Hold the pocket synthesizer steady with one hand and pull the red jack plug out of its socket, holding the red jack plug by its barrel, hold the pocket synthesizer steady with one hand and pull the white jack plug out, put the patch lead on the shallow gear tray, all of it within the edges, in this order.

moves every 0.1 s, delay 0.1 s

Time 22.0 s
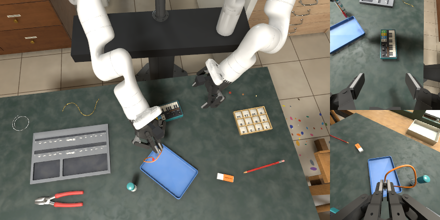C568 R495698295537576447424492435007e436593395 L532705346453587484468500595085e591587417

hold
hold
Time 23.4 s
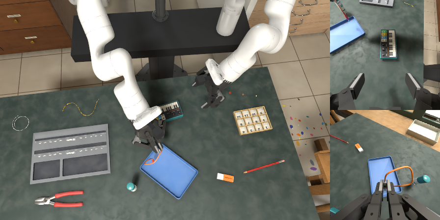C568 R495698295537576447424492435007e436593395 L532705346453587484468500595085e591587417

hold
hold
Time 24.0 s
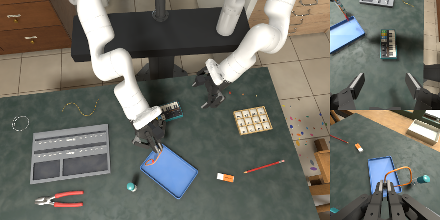C568 R495698295537576447424492435007e436593395 L532705346453587484468500595085e591587417

hold
hold
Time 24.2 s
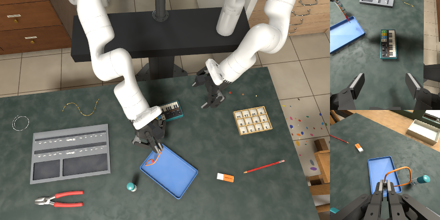C568 R495698295537576447424492435007e436593395 L532705346453587484468500595085e591587417

hold
hold
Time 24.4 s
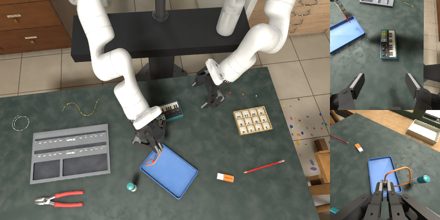C568 R495698295537576447424492435007e436593395 L532705346453587484468500595085e591587417

hold
hold
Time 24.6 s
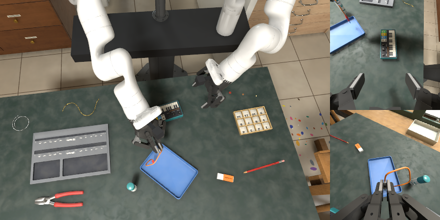C568 R495698295537576447424492435007e436593395 L532705346453587484468500595085e591587417

hold
hold
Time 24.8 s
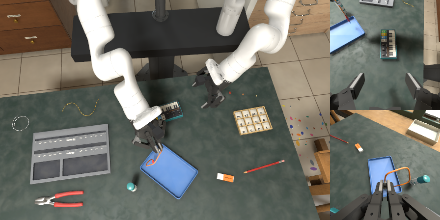C568 R495698295537576447424492435007e436593395 L532705346453587484468500595085e591587417

hold
hold
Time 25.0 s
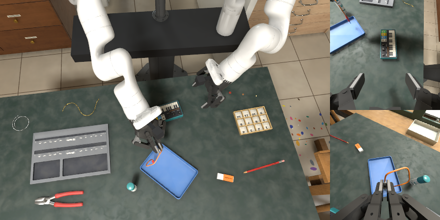C568 R495698295537576447424492435007e436593395 L532705346453587484468500595085e591587417

hold
hold
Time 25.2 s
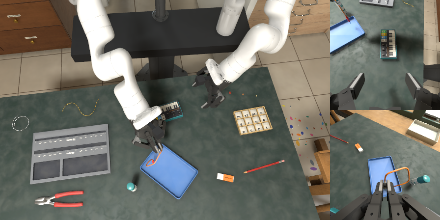C568 R495698295537576447424492435007e436593395 L532705346453587484468500595085e591587417

hold
hold
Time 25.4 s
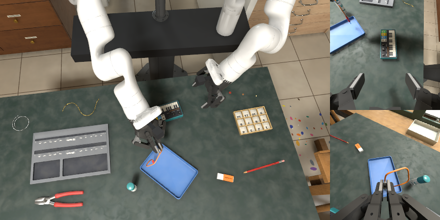C568 R495698295537576447424492435007e436593395 L532705346453587484468500595085e591587417

hold
hold
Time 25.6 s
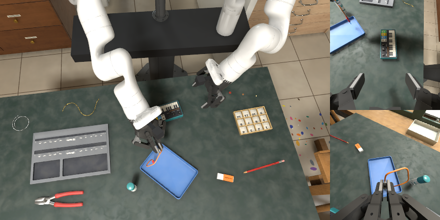C568 R495698295537576447424492435007e436593395 L532705346453587484468500595085e591587417

hold
hold
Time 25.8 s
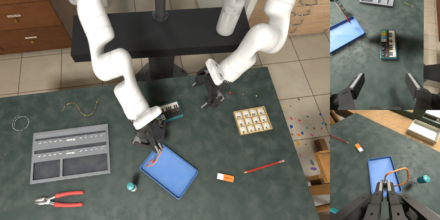C568 R495698295537576447424492435007e436593395 L532705346453587484468500595085e591587417

hold
hold
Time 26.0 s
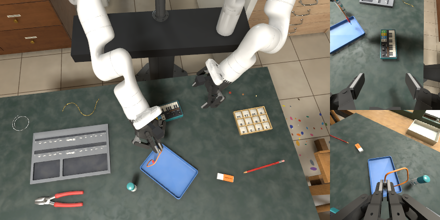C568 R495698295537576447424492435007e436593395 L532705346453587484468500595085e591587417

hold
R502511500502501503500
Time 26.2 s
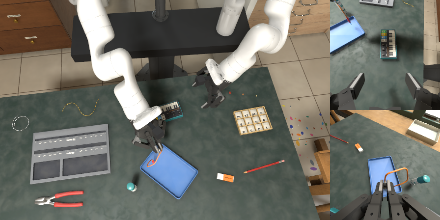C568 R495698295537576447424492435007e436593395 L532705346453587484468500595085e591587417

R505523501505501506500
R509537502508500509500
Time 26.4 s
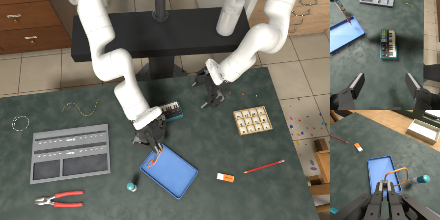C568 R495700294536577447424491436007e438594395 L532705346453587484468500595085e591587417

R510542500510500512500
R513543498512500513500
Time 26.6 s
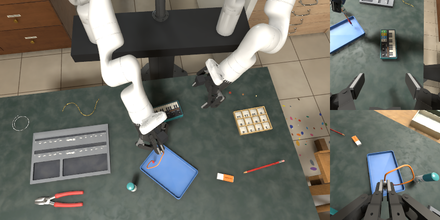C568 R498710295529584454425490435007e451601391 L532705346453587484468500595085e591587417

R515536495511500513500e540539480
R514525492509500512500e528538478
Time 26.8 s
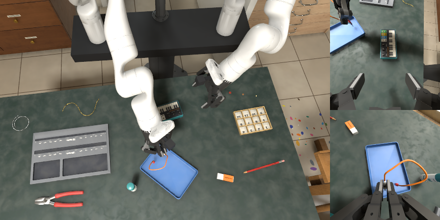C568 R500717295522589460426489434007e456605389 L532705346453587484468500595085e591587417

R513517490508500510500e519536477
R512512489507500508500e516537479
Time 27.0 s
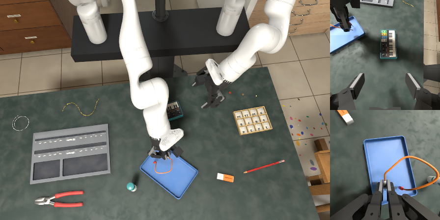C568 R504724292512594467427486433007e464618382 L532705346453587484468500595085e591587417

R511510489506500507500e515539480
R511509490505500506513
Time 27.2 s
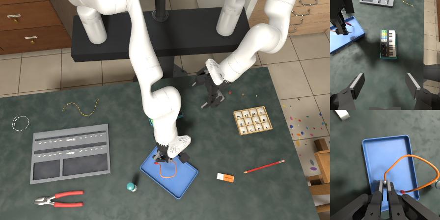C568 R506726290506596472428485432007e468626378 L532705346453587484468500595085e591587417

R507505494503500504500
R503503498
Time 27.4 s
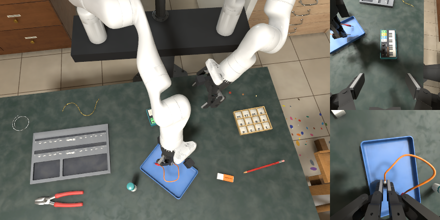C568 R509728288502597475429484432007e470633375 L532705346453587484468500595085e591587417

hold
hold
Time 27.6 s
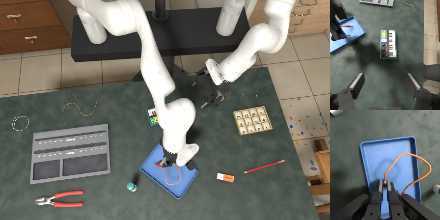C568 R509728288501597476429484432012e470634374 L532705346453587484468500595085e591587417

hold
R500500500
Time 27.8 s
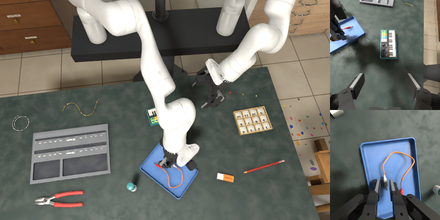C568 R509728288501597476429484432020e470634374 L532705346453587484468500595085e591587417

hold
hold
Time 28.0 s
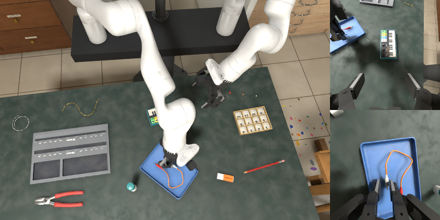C568 R509728288501597476429484432020e470634375 L532705346453587484468500595085e591587417

hold
hold
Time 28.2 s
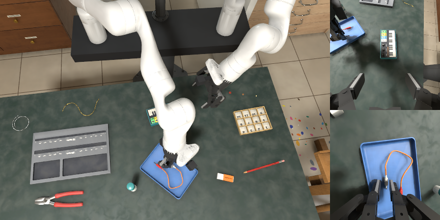C568 R509728288501597476429484432020e470634375 L532705346453587484468500595085e591587417

hold
R500499500
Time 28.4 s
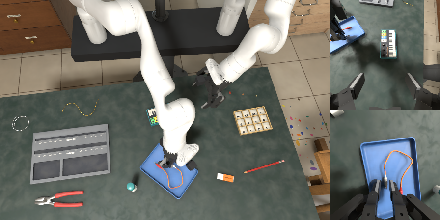C568 R509728288501597476429484432020e470634375 L532705346453587484468500595085e591587417

hold
hold
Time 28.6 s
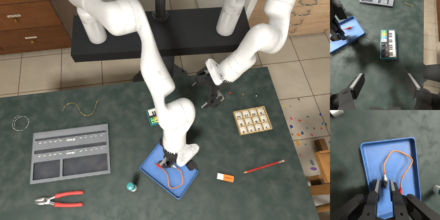C568 R509728288501597476429484432020e470633375 L532705346453587484468500595085e591587417

hold
hold
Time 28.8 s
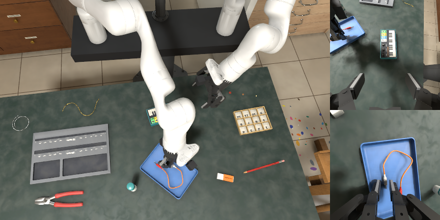C568 R509728288501597476429484432020e470633375 L532705346453587484468500595085e591587417

hold
R498489503
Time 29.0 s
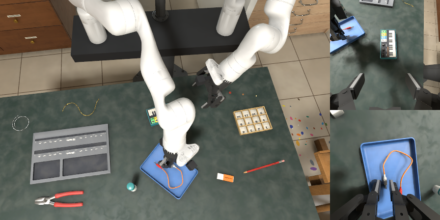C568 R509728288501597476429484432020e470633375 L532705346453587484468500595085e591587417

R494477505500500500540
R492463506499500500540
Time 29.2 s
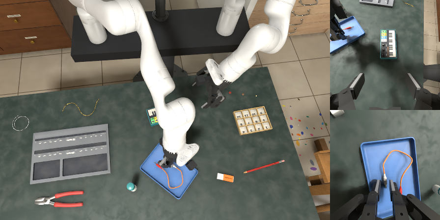C568 R508725289501597476429484432020e469630376 L532705346453587484468500595085e591587417

R490458509500500500540
R489453511501500500540
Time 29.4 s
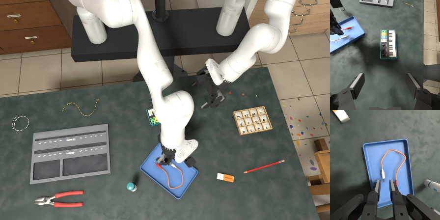C568 R506716290501597475429483432021e467623379 L532705346453587484468500595085e591587417

R489451509501500500540
R491461507500500501540
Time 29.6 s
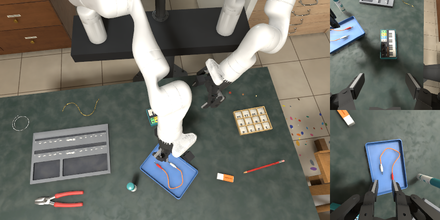C568 R504708292502597475429484432038e465620380 L532705346453587484468500595085e591587417

R493474505500500501534
R497488503
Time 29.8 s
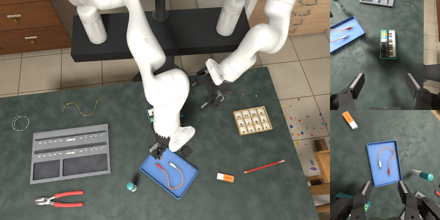C568 R502697294501597475429483432060e463615383 L532705346453587484468500595085e591587417

hold
hold
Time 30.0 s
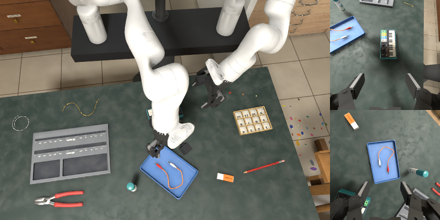C568 R501695294501597475429483432081e463615383 L532705346453587484468500595085e591587417

hold
hold
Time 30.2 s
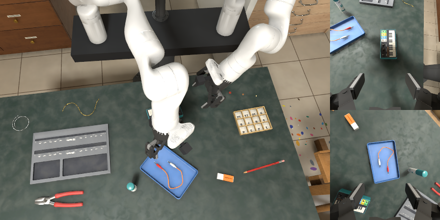C568 R501695294501597475429483432086e463615383 L532705346453587484468500595085e591587417

hold
hold
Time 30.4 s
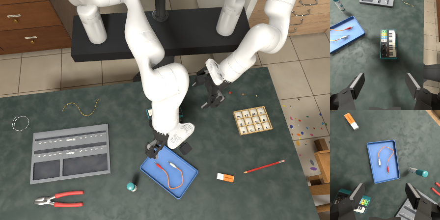C568 R501695294501597475429483432086e463615383 L532705346453587484468500595085e591587417

hold
hold
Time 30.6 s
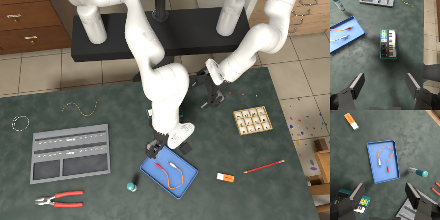C568 R501695294501597475429483432086e463615383 L532705346453587484468500595085e591587417

hold
hold
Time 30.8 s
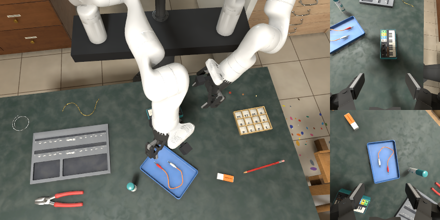C568 R501695294501597475429483432086e463615383 L532705346453587484468500595085e591587417

hold
